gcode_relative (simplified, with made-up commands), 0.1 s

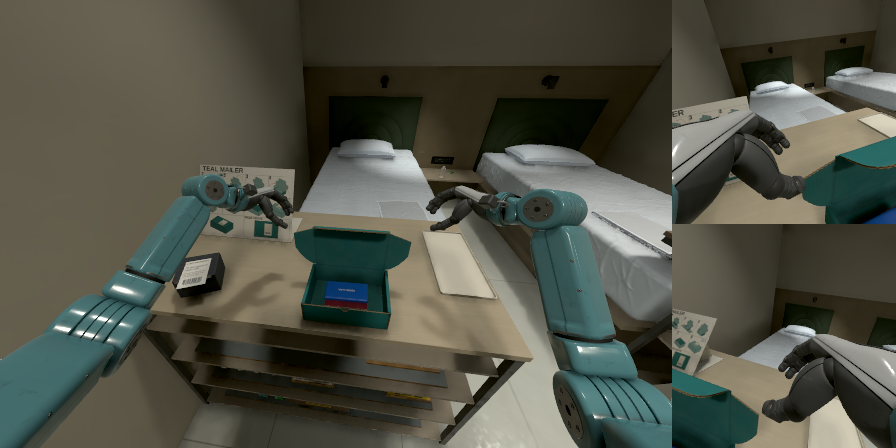R 646 -203 292, 27 58 -77, 96 -8 27, 47, tips 15 16 125, 21 78 125, 4 78 125. L 685 189 248, 11 -57 -81, -99 -1 -12, 47, tips 15 -16 124, 21 -77 125, 4 -78 125. Base. Head 4 34. Camera 153 7 591, 83 6 -56, 7 -100 0

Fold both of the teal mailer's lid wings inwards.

T1 G91 G1 X4.0 Y4.2 Z-9.6 A-0.3 B2.6 C-1.1 S47.6
T2 G91 G1 X0.0 Y0.0 Z0.0 A0.0 B0.0 C0.0 S46.8
